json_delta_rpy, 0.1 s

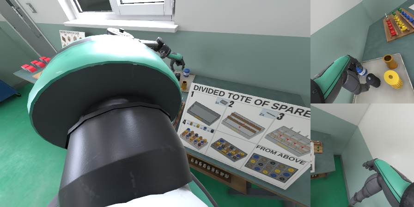R 417 -311 527, 0 0 -100, 100 0 0, 96, tips 15 -12 123, 21 106 124, 4 106 125, -13 107 122, -28 104 102. L 413 672 101, 17 -4 -99, -94 31 -17, 30, tips 15 -16 124, 15 -79 125, 7 -43 74, -10 -40 66, -21 -39 59. Base. Head 71 48. Camera 62 74 532, 15 63 -76, 94 -33 -8

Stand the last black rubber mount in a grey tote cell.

{"left": {"position": {"x": 0.5, "y": -0.2, "z": -8.6}, "grip": 0.36}}
